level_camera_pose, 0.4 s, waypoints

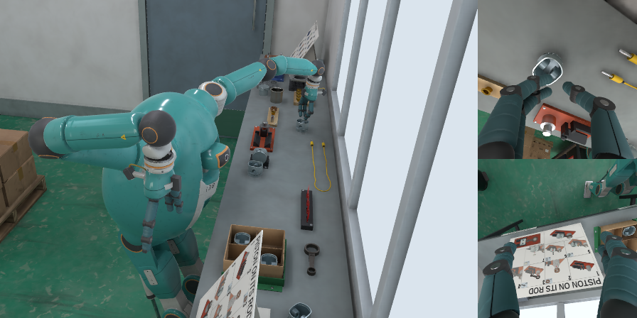R -137 646 843, 0 100 0, 29 0 96, 126, tips 0 -75 146, 12 74 147, -12 74 147. L 354 895 2048, -10 99 4, 29 7 -95, 16, tips 0 17 146, 12 -16 146, -12 -16 147. Base. Camera 982, 2 49 87, 100 -5 0
R466661461500600500529500596126t500500500i500500500m500500500 L588724762490599504529507405016t500500500i500500500m500500500 B500500500

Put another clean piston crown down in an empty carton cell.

R466661461500600500528500596126 L591732762489599504527507404017t500501500m500499500
